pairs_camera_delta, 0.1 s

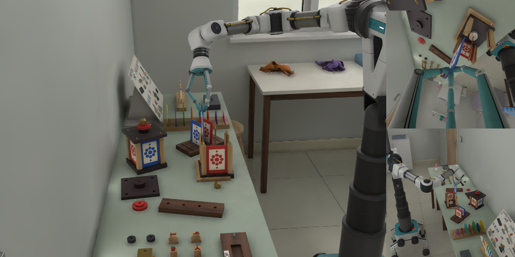R 36 -74 1670, 3 97 -24, 100 -3 -2, 1, tips 0 -8 199, 7 3 199, -4 3 198. Base. Camera 872, -3 -92 -40

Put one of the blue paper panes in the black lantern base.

position x=-1 y=+9 z=+4 rotation rx=+0.8 ry=+0.1 rz=+0.1 grip=-1 thumb thumb_x=-1 thumb_y=+11 thumb_z=-4 index index_x=-2 index_y=-6 index_z=-2 middle middle_x=+6 middle_y=-9 middle_z=-4 | base forward=+0 left=+0 turn_left=+0.0
